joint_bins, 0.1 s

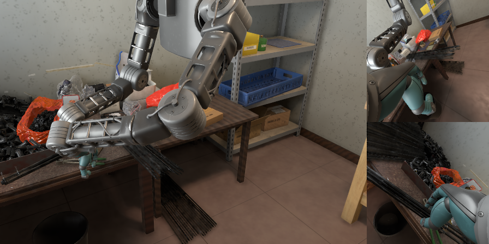R joints 12 6 -29 80 -26 -97 97, 479 -208 727, -6 -2 -100, 31 -95 0, 25, tips 16 25 125, 20 64 125, 4 64 125, -13 64 121. L joints 48 28 -74 76 95 -73 -91, 444 76 791, -1 0 -100, 60 80 -1, 17, tips 17 -24 106, 17 -69 108, 6 -43 74, -10 -40 66. Torso joints 406. Base. Camera 616 952 1410, -46 -76 -46, -86 52 1

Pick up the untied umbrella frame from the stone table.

122 131 120 138 127 133 122 25 128 128 128 128 128 128 128 128 128 128 128 128 133 124 124 123 129 115 108 44 128 128 128 128 128 128 128 128 128 128 128 128 128 128 128 128
